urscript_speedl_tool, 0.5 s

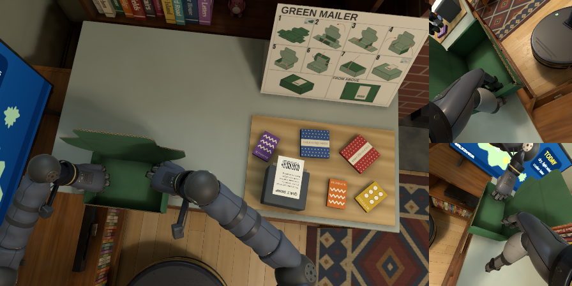R -114 907 95, 8 100 -2, -93 9 35, 96, tips 15 -12 123, 21 104 125, 4 106 126, -12 107 121, -28 104 103. L -371 1023 117, -30 95 4, -95 -30 8, 5, tips 16 -40 123, 21 -59 124, 4 -60 124, -12 -60 120, -28 -60 109. Base. Camera 1214, 0 97 24, 100 0 0

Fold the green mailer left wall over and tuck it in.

speedl(in_tool([-0.074, -0.172, 0.011, -0.04, 0.03, 0.73]), a=5) # right
rq_move(0) # right
set_thumb([0.000, 0.000, 0.000]) # right
set_index([0.000, 0.000, 0.000]) # right
set_middle([0.000, 0.000, 0.000]) # right
set_ring([0.000, 0.000, 0.000]) # right
set_little([0.000, 0.000, 0.000]) # right
speedl(in_tool([-0.112, -0.048, -0.016, 0.00, -0.05, 0.18]), a=5) # left
rq_move(255) # left
set_thumb([0.000, 0.000, 0.000]) # left
set_index([0.000, 0.000, 0.000]) # left
set_middle([0.000, 0.000, 0.000]) # left
set_ring([0.000, 0.000, 0.000]) # left
set_little([0.000, 0.000, 0.000]) # left
set_base([0.000, 0.000, 0.000])
